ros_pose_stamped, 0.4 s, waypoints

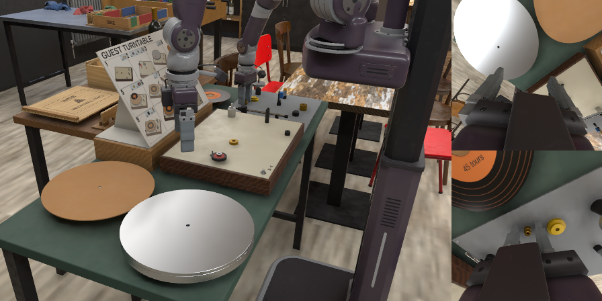R 458 -361 16, 0 0 -100, -26 -97 0, 34. L 332 424 212, 0 -1 -100, 57 -82 1, 94. Base. Camera -60 1172 608, 32 -83 -46, -93 -37 2
right_pose: {position: {x: 0.4583, y: -0.3611, z: 0.0160}, orientation: {x: -0.991, y: 0.132, z: 0.000, w: 0.001}}
right_gripper: {position: 0.0338}
left_pose: {position: {x: 0.3324, y: 0.4240, z: 0.2124}, orientation: {x: 0.954, y: 0.301, z: 0.000, w: 0.003}}
left_gripper: {position: 0.0940}
base: {forward: 0.0000, left: 0.0000, turn_left: 0.000}

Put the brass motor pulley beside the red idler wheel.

right_pose: {position: {x: 0.4582, y: -0.3610, z: 0.0160}, orientation: {x: -0.991, y: 0.132, z: 0.000, w: 0.001}}
right_gripper: {position: 0.0000}
left_pose: {position: {x: 0.3325, y: 0.4240, z: 0.2123}, orientation: {x: 0.954, y: 0.301, z: 0.000, w: 0.003}}
base: {forward: 0.0000, left: 0.0002, turn_left: 0.000}
